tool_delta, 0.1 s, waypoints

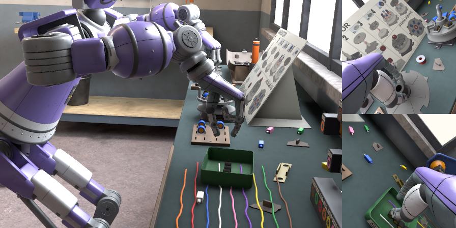R 133 314 927, 1 99 -17, 100 0 2, 12, tips 15 28 124, 15 66 126, 6 43 73, -10 40 66. L 146 288 1593, 0 100 0, -83 0 56, 16, tips 15 -29 124, 24 -60 125, 6 -60 125, -10 -43 55. Base. Camera 400, 1 29 96, 100 -2 0

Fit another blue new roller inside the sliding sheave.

R591487479488502427499t500500500i500500500m500499500r500500500 L501500498500500500486t503481494i497510496m499511494r500500500 B500500500
